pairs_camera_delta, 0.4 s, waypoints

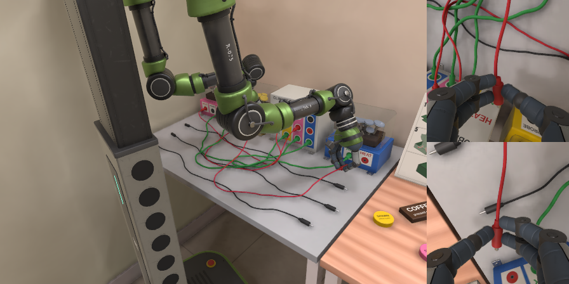R 429 79 1022, 9 81 58, -49 -47 73, 5, tips 0 -13 144, 12 10 146, -12 10 146. L 177 -88 1276, 38 83 41, -76 2 65, 6, tips 0 12 144, 12 -10 145, -12 -10 146. Base. Camera 701, -10 -87 -49

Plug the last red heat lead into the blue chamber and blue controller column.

R: position x=+64 y=-13 z=+44 rotation rx=-0.5 ry=-15.1 rz=-8.9 grip=-5 thumb thumb_x=+0 thumb_y=+19 thumb_z=-9 index index_x=+0 index_y=-14 index_z=-7 middle middle_x=+0 middle_y=-17 middle_z=-8 | L: position x=+129 y=+30 z=-64 rotation rx=+0.8 ry=+10.6 rz=+8.8 grip=-6 thumb thumb_x=+0 thumb_y=-18 thumb_z=-9 index index_x=+0 index_y=+13 index_z=-6 middle middle_x=+0 middle_y=+16 middle_z=-7 | base forward=+0 left=+0 turn_left=+0.0
